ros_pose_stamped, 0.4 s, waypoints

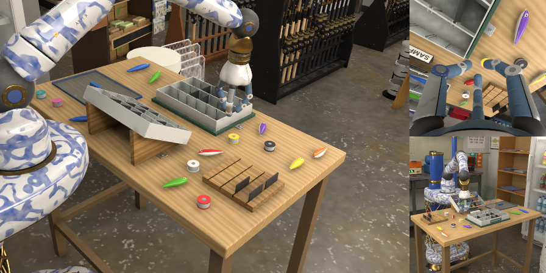R 603 -170 95, 0 5 -100, 0 -100 -5, 26, tips 0 -21 146, 18 10 147, -18 11 147. Base. Camera -226 -801 647, 64 56 -53, 68 -73 6
pose: {position: {x: 0.6033, y: -0.1704, z: 0.0950}, orientation: {x: -1.000, y: 0.002, z: 0.001, w: 0.027}}
gripper: {position: 0.0257}
thumb: {thumb_x: 0.0000, thumb_y: -0.0208, thumb_z: 0.1462}
index: {index_x: 0.0183, index_y: 0.0104, index_z: 0.1468}
middle: {middle_x: -0.0178, middle_y: 0.0108, middle_z: 0.1467}
base: {forward: 0.0000, left: 0.0000, turn_left: 0.000}

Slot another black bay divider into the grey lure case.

pose: {position: {x: 0.5074, y: -0.2775, z: 0.0952}, orientation: {x: -1.000, y: -0.003, z: 0.000, w: 0.010}}
gripper: {position: 0.0254}
thumb: {thumb_x: 0.0000, thumb_y: -0.0213, thumb_z: 0.1463}
index: {index_x: 0.0181, index_y: 0.0101, index_z: 0.1463}
middle: {middle_x: -0.0178, middle_y: 0.0108, middle_z: 0.1469}
base: {forward: -0.0001, left: 0.0000, turn_left: 0.000}
